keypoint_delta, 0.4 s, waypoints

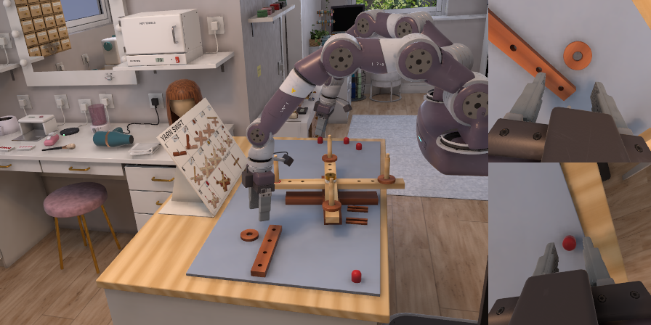R 260 640 1751, -22 97 12, 43 -1 90, 37. L -11 612 1080, -9 99 -5, -32 1 95, 66. Base. Camera 703, -3 40 92, 100 8 0

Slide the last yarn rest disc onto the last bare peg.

R500500500501500500501500500 L472551499496498502485499498 B500500500
